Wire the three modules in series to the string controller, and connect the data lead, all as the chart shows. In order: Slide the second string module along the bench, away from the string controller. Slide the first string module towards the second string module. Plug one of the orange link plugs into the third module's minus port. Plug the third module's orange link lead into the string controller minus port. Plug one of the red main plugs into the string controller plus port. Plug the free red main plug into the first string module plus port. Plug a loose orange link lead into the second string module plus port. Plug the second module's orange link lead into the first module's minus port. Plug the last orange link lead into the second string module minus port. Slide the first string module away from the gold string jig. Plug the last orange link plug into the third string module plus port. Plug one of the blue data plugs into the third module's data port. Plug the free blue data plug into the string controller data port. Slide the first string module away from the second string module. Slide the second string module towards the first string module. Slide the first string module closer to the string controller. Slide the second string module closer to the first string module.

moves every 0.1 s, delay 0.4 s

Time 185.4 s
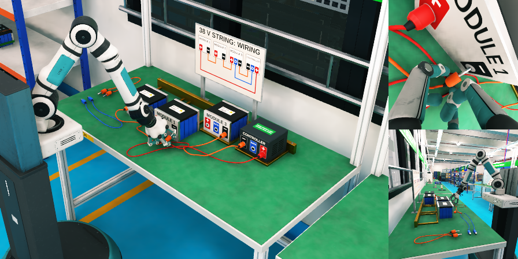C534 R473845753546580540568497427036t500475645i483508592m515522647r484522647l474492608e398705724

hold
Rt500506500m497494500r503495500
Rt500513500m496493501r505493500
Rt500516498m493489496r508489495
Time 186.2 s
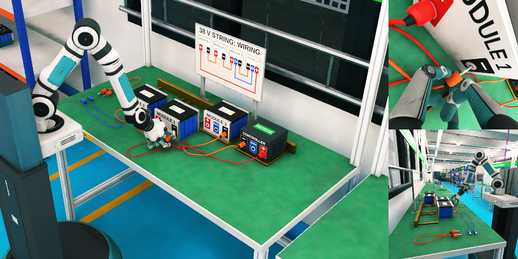C534 R473846753551575542567496426028t500481646i483508592m514519647r487518647l474492608e400706723

Rt500521487m491486491
Rm492486491
Rr507485491
hold
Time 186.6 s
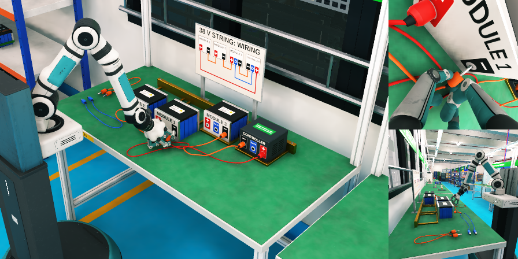C534 R473846753551575542567496426019t500487647i483508592m511517647r490516646l474492608e400706723

hold
R499497500498498505500
R498495500496497509500
R499494500495498510500
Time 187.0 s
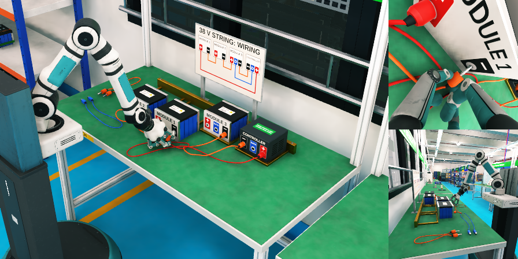C534 R473846753551575542567496426019t500487648i483508592m511517646r490516646l474492608e400706723

R499495500494499509500
R499495500494499508500
R499495499494499507500
R499495499493500507500
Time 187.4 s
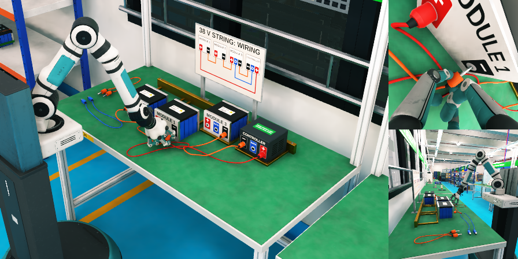C534 R472845753543581541569499428019t500487648i482508592m510517646r490516646l474492608e398705723

R500495501493500507500
R500495501493500507500
R500495500493500507500
R501494501493500507500
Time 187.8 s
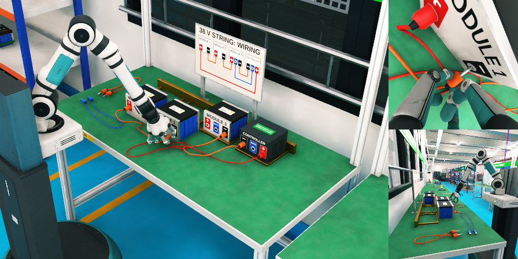C534 R472844752533588533570501429019t500486648i482508592m510517646r490515646l474492608e396703724

R501495501492500508500
R500496500
hold
R499499499
